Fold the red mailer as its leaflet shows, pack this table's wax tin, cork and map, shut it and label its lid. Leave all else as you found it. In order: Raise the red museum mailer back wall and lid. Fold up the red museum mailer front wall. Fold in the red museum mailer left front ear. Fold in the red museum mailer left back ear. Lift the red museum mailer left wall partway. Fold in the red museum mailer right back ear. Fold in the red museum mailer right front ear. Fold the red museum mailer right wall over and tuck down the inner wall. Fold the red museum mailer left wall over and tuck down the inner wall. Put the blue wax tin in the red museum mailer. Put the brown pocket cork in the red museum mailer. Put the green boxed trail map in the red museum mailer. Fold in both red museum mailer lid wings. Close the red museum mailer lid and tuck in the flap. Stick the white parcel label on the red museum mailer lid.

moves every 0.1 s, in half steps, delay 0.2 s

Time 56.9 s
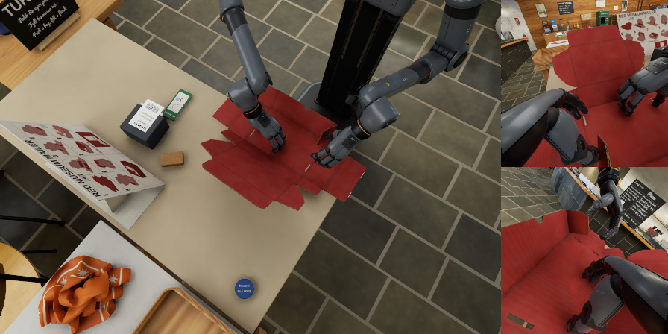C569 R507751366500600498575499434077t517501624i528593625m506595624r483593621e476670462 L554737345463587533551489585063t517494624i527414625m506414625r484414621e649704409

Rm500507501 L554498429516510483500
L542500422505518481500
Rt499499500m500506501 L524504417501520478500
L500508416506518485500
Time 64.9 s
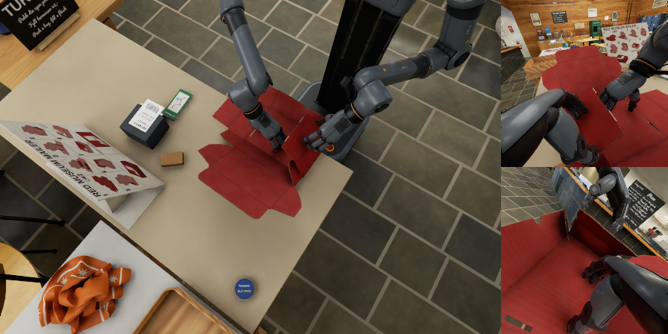C569 R508751366500600498576498435076t517501624i528593625m506593625r483593621e476670461 L546730358456584532559500581063t517492623i527413625m506414625r484414621e653703415

L553494457530500538500e543478494
L567502444531498540500i500502500e512494511
L579510435529498540500e489506512
L582526431520500527500e490504489
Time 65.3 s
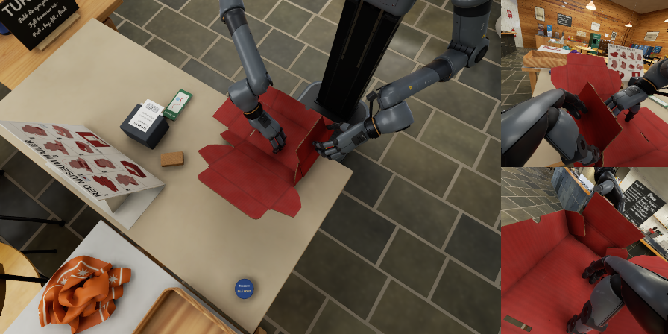C569 R508751366500600498576499435076t517501624i528593625m506593624r483593621e476670461 L555728351438563546559500581063t517492623i527413625m506414625r484414621e661699415

L579538428e500498467
L578528430
L575512438
L546502462
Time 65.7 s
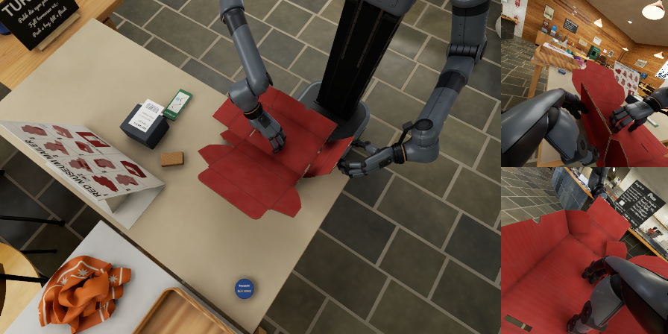C569 R508751366500600498576499435076t517501624i528593625m506593624r483593621e476670461 L575733335428547552559500581062t517492623i527414625m506414625r484414621e660699410

hold
hold
hold
hold
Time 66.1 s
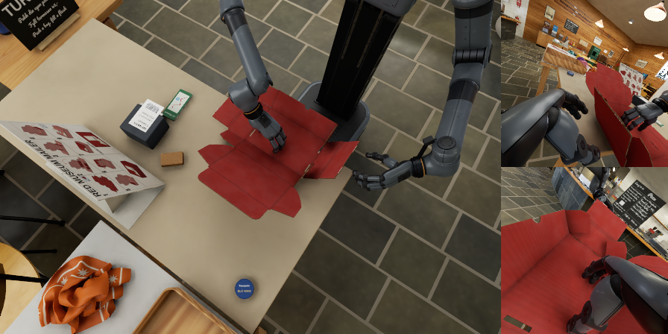C569 R508751366500600498576499435076t517501624i528593625m506593624r483593621e476670461 L582733331429547552559500581062t517492623i527414625m506414625r484414621e661698407

hold
hold
Rt503504500 L496504499
hold
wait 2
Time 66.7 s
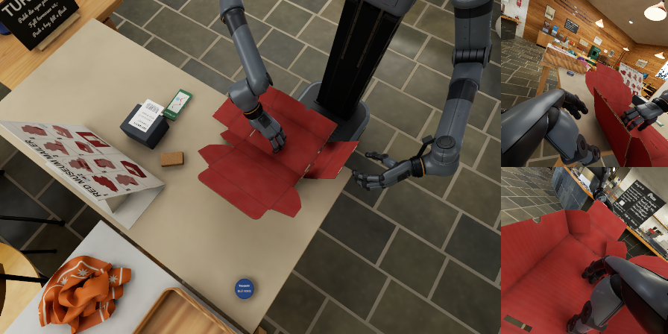C569 R508751366500600498576499435076t517501624i528593625m506593624r483593621e476670461 L581733331429547552559500581062t517492623i527414625m506414625r484414621e661698407

hold
R497518503
R500510502
hold
R500510502t500503500m500500501
Rt499502500
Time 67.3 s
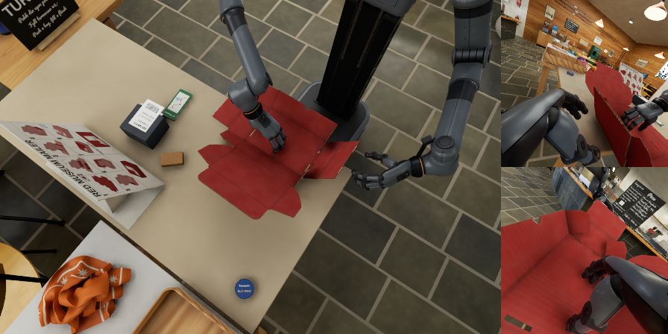C569 R508751366501600498576499435073t519503624i528593625m506592625r483593621e476670461 L581733331429547552559500581062t517492623i527414625m506414625r484414621e661698407

Rt499501500
Rt499499500
R500510502e513522505
Rt498498500e525544514
Rt499498500e533554516
